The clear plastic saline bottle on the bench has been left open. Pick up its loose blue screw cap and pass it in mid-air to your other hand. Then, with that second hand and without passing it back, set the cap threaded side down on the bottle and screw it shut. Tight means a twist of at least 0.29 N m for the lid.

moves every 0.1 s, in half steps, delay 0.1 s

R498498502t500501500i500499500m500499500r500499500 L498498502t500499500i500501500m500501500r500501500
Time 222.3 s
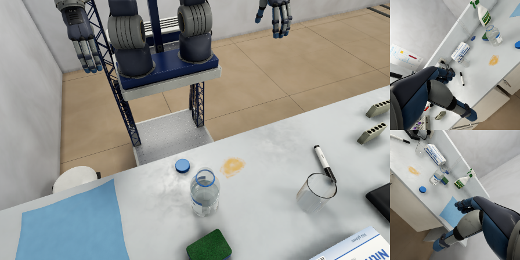C549 R432578383500600500535500406081t513490603i518589604m503590605r489590602e432509483 L549572406500600500465500594081t513510603i518411604m503411605r489410602e495506494

R500498498500502498500t500505501i500495501m500495500r500495500 L488502490500498500500t500496501i500505501m500505500r500505500
R498498492499504494500t500504501i500495501 L467508472500494500500i500506501
R497500486498504492500t500504501i500497501m501500500r500496500 L447516452500490500500t500495501m500505500r500505500
R496500480496506489500t500507501i500496501m500500501 L428522434500486500500t500494501m500501500r500503500
R497498476495508487500t500501500i500499500m500498500 L418526424500486500500t500486502i500506501m500502500
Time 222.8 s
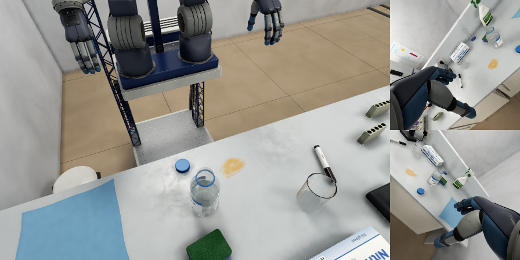C549 R432578380506600499532497405077t513495605i518584606m504587606r490585602e431508480 L539575396500600501458499591075t513504605i518417605m503416605r490416602e494506490

R497498476497508486500 L414526422498486500500t500495501i500503501m500502500
R497498476497506488500 L414526422498484500500t500490501i500507501m500504500
R497500476496508489500 L416526422500484500500t500506499i500497499m500501500
R497500476495508487500 L416526422500484500500
R497498476497508486500 L414524422498484500500
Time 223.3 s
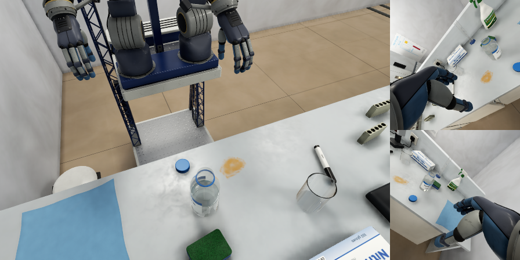C549 R432578372518598495524490403076t513495604i518583605m504584605r490584602e429507474 L516583374500600501446499584068t513500605i518420606m503418605r490417602e498505472

R495498477497508486500 L416530422498482500500
R497498478495508487500 L418538424498482500500
R497500478495508487500 L426552430498482500500
R497500476496508489500 L434570441498482500500
R497498476497508488500 L447588452498482500500
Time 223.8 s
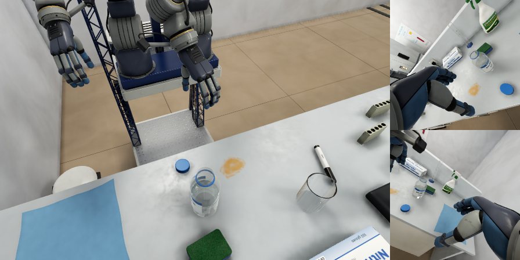C549 R431578365529595490515485402076t513495604i518583605m504584605r490584602e428506467 L496596354500600501433500574072t513503605i518418605m503418605r490417602e502513445

R497498478497506486500 L460600466498482500500
R495498478495506487500 L473608477498482500500
R497498478495508487500 L480612484500484500500
R497500476497508486500 L485616487500486500500
R497500476497508486500 L485616489498486500500
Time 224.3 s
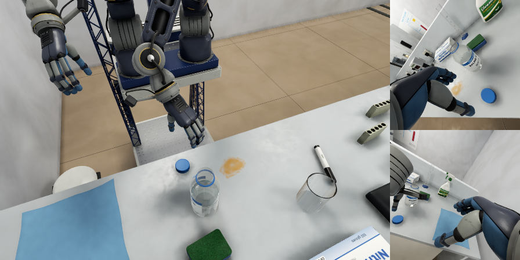C549 R431578358540590485506480402076t513495604i518583605m504584605r490584602e429505459 L488625347500600501422500563072t513503605i518418605m503418605r490417602e496527422

R498498482496506489500 L488592492498488500500
R499498488496504493500 L493554495500492500500
R499498494 L498524498500496500500
R498498500500502498500
R498498502
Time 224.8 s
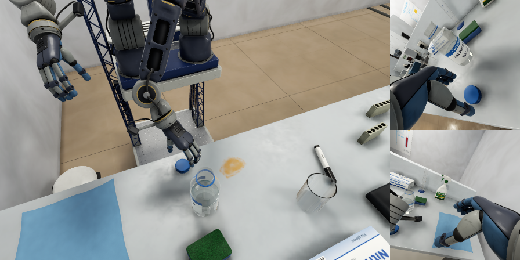C549 R431578354545587481501478402076t513495604i518583605m504584605r490584602e430505455 L486640345500600500418500558072t513503605i518418605m503418605r490417602e492535414

hold
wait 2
R501498504
R501496506 L501496504
hold
hold
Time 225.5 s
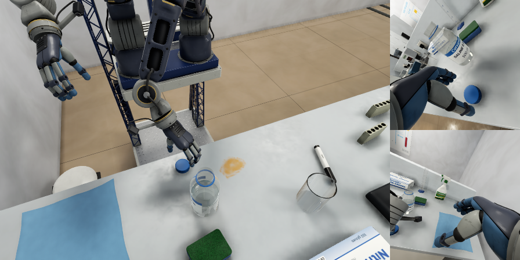C549 R431578354545587481501478402076t513495604i518583605m504584605r490584602e429505456 L486640345500600500419500558072t513503605i518418605m503418605r490417602e492535414

L498502502i500502500m500501500r500501500
L498518502t500489500i500513500m500512500r500512500
L498538502
L500546502i500512500m500512500r500512500
L500544500t500492499i500512500m500512500r500512500e497530476
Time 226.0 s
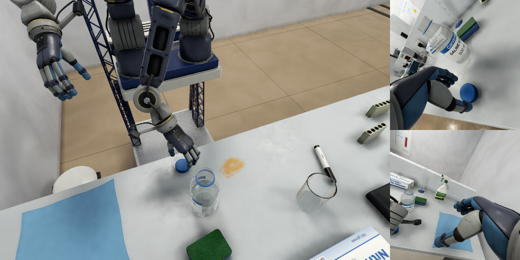C549 R431578354545587481501478402076t513495604i518583605m504584605r490584602e429505456 L486647346500600500418500558050t513493605i518431605m504430605r490429602e491539411

L498534500t500491499i500507500m500511500r500511500e498524482
L500522502t500490500i500505500m500505500r500505500e497516488
L501510504t500499500i500502500m500500499r500506500e497508495
Lt501493499i500505499m500501499e499506496
Lt501487498i500507498m500503499
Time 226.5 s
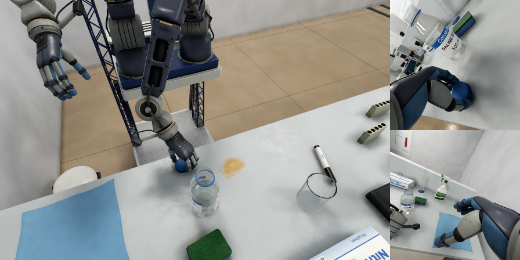C549 R431578355545587481501478402076t513495604i518583605m504584605r490584602e429505456 L486652345500600500419500558041t513490604i518436605m503436605r490441602e490542408

Lt501485498i500508498
Lt501484499i499509499m500505500r500501500
Lt501485498
R502500500 L500496502500498500500m500505499
R514508489 L500472502499492506500
R527518474 L498442498499484516500
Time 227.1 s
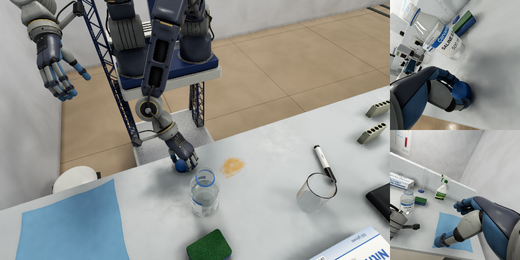C549 R432579353545587481501478402076t513495604i518583605m504584605r490584602e430505455 L486650345498600500417498556039t513489604i517437605m503437605r490442602e491541409

R542530458 L489410486498474527500
R554538447 L477392470498468537500
R559540442 L466388458497464542500e543476519
R559540442 L461390453497462544500e537490508
R557540443 L457392452499462543500e525500503
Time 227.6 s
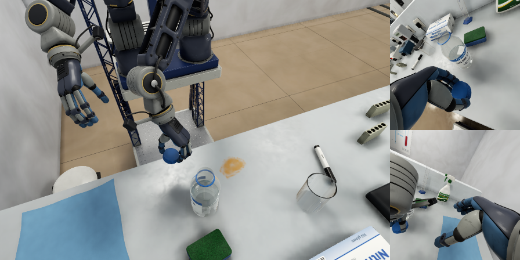C549 R446589339545588481501479402076t513495604i518583605m504584605r490584602e437507437 L478623336467594492409470530039t513489604i517437605m503437605r490443602e501533415

R558538445 L457398454499464541500e516506497
R544528456 L468422466499472533500
R529518473 L479448478499482523500
R512508489 L490472490498490511500
R503502497
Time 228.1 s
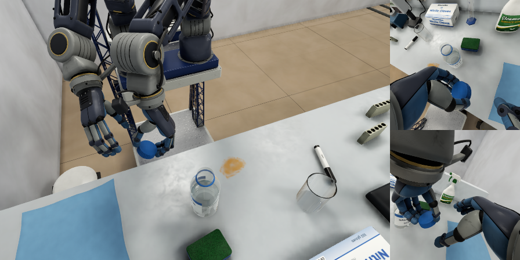C549 R456596329545588481501478402076t513495604i518583605m504584605r490584602e443511425 L470604327447582481415448510039t513489604i517437605m503437605r490443602e503534415

Lt500486498
hold
hold
hold
R498496502 L498500502
hold
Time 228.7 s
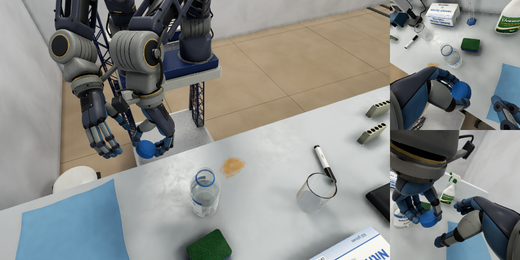C549 R456596328545587481501478402076t513495604i518583605m504584605r490584602e443511425 L470604327447582481415448510039t513489604i517437605m503437605r490443602e503534415

hold
R498498502
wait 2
R518512500t500513500i500488500m500488500r500488500
R538526498
R549534498500500502500t500511500i500489500m500488500r500489500
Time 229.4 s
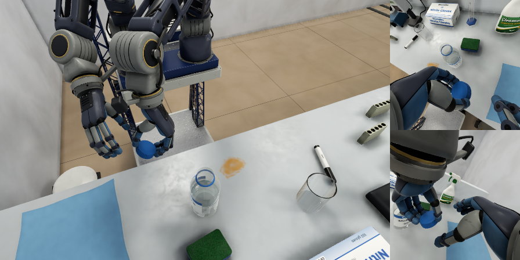C549 R458598328545587481501478402064t513501605i518577606m504578605r490578602e445512423 L470605327447582481415448510039t513489604i517437605m503437605r490443602e503534415

R547532498t500511500i500489500m500488500r500488500
R536522498t500507500i500492500r500491500
R524512499i500498500m500499500r500494500
R513504501t501510498i500497499m500500499r500497500 L498498502
R507502503t502516498i500494499m500499499
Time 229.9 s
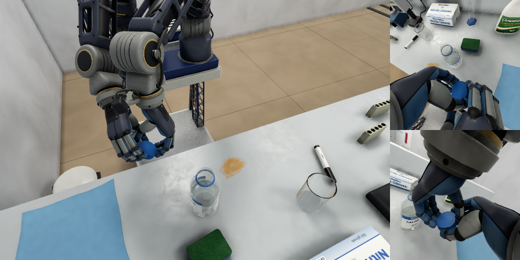C549 R468604327544588481501479402042t512511605i518566606m504566605r490564602e450514420 L470605327447582481415448510039t512488604i517436606m503436605r490443602e503534415

hold
Rt502514498i500491499m500496500r500497500
hold
Rt502515498
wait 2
L497496503t500493499i500505499m500503499
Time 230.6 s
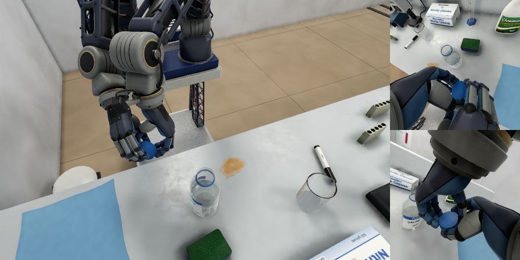C549 R468605327544588481501479402040t511513604i518566605m504565605r490560602e450514420 L470605327447582481415448510039t512488604i517436606m503436605r490443602e503534415

L499494504t501500500i500501500m500501500
L506486507498502500500t500502500i500498500m500498500r500498500
L520476508494504501500t500504500i500496500m500496500r500495500
L555466511484508503500t499510500i500489500m500489500r500486500
Rt502510499i499493499m500497499 L591466513472512504500t500520499i500478499m500478500r500474500
L612490509460518504500t500518499i500482499m500479500r500477501
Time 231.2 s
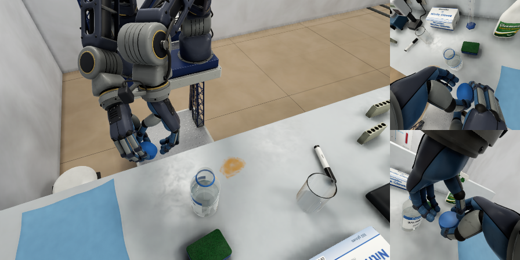C549 R468605327544588481501479402039t512514605i518566605m504565605r490560602e450515420 L479600328445580476417448518055t512495605i518427606m503428606r490433603e510527423

L617516501454522506500r500482499
R500498502m500498499 L620528499451524509500i500496499r500491499e591498542
R504498499500500498500 L618530499451524509500e605516531
R523496491504496489500 L610538497450524507500e610538517
R547496480509492476500 L592546492450524507500
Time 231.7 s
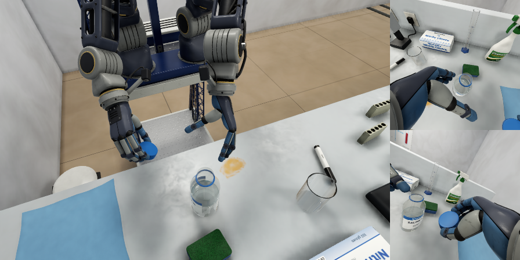C549 R469605327545587482501479402040t512513605i517566605m503565605r490560602e450515418 L510604328433562458427459555081t512511603i518411604m503410606r489410602e534527434

R573496468517488464500 L563560490451522509500
R592498460521486455500 L534576489449522509500
R599502456522484450500t500513498i500492499m500497500 L499594484448524507500
R597504457522484450500t500514498i500491499 L478602482452522506500e552636440
R575504468518488461500t500515497 L472582485462516506500e535618452
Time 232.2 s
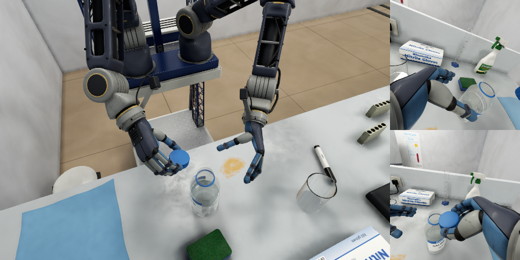C549 R493604317576565503509494401040t512513605i518566605m503565605r490560602e452526401 L520625324420536452445488583081t512511603i518411604m503410606r489410602e557556425

R549502479511492473500m500496499 L479554490475512505500e520588467
R523500491505496487500t501512498m500497499 L489526496e509546484
R506500499501500496500t502509499i499492499 L496508501496502501500
hold
hold
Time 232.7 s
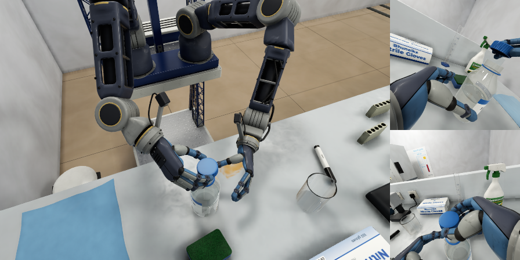C549 R502605313585552511513500401040t512514604i518566605m503566605r490560602e453531396 L516635322416526453451500587081t512511603i518411604m503410606r489410602e560567421

R495504505499500506500t501510499 L481498490
R491512508499500513500 L463498479
R493516506 L451498474502498500500
R497516503501500504500 L453498473
R498512502 L461498480
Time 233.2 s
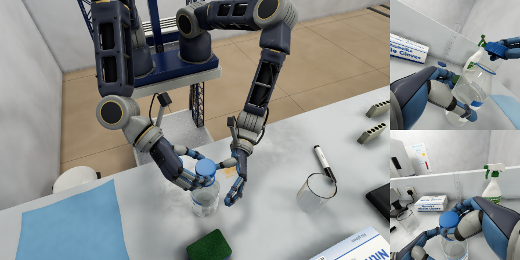C549 R501608314582556511513500401040t512513605i517566605m503565605r490560602e454531396 L508635317416526453451500587081t512511603i518411604m503410606r489410602e554568416

R498508502 L470498486
Rt500510498i500493499 L482498494
R500500502 L491498498
R500498502
hold
